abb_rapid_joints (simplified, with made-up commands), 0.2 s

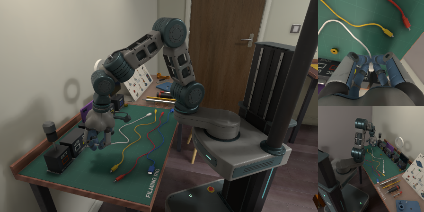R joints 39 -50 14 113 7 44 -22, 579 -63 881, 17 -6 -98, 88 47 13, 13, tips 0 -11 155, 12 0 155, 0 21 159, -21 0 158. Torso joints 522. Base. Camera 551 588 1361, -29 -84 -46, -95 32 0
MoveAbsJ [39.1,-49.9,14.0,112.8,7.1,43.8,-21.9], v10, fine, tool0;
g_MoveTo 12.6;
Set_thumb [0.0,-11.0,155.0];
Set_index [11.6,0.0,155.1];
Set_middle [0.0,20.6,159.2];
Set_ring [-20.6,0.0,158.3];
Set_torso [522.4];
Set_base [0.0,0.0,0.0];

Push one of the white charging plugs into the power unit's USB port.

MoveAbsJ [40.3,-52.1,17.7,111.1,9.4,42.3,-13.1], v80, fine, tool0;
g_MoveTo 0.0;
Set_thumb [0.0,-0.2,148.8];
Set_index [-7.6,0.0,143.4];
Set_middle [0.0,-9.2,141.8];
Set_ring [7.8,0.0,142.3];
